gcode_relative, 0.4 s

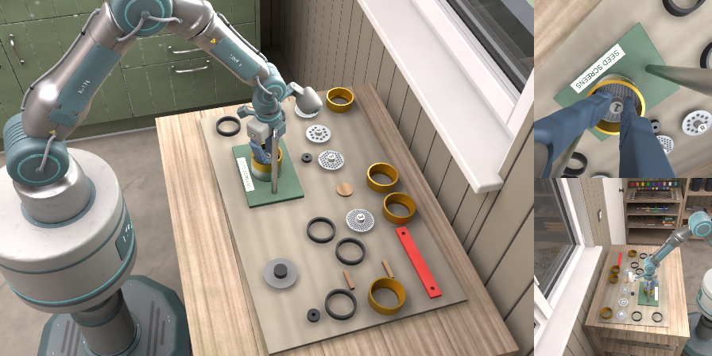R 543 172 79, 3 2 -100, 69 73 3, 19. Base. Camera 492 -837 1182, 3 64 -77, 100 -4 0

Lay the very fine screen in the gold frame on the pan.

G91 G1 X0.1 Y0.7 Z0.5 A0.0 B0.0 C0.0 S33.7
